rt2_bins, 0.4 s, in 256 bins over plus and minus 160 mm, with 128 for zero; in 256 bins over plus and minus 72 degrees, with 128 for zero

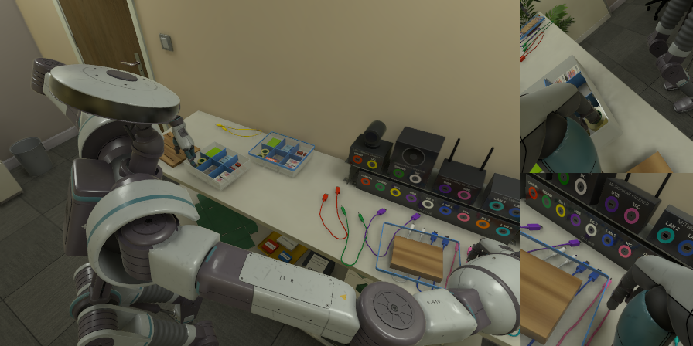R 900 -480 68, -9 12 -99, 75 66 1, 45, tips 22 13 153, 21 103 155, 9 55 93. L 293 547 35, -5 14 -99, -30 94 15, 83, tips 21 13 152, 21 -128 153, 9 -54 93. Base. Camera 119 -690 943, 31 69 -65, 89 -44 -5

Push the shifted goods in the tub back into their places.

0 128 128 128 128 128 128 157 128 128 128 128 128 128 128 128 128 129 131 128 128 128 128 76 128 128 128 128 128 128 128 128 128 128 128 128
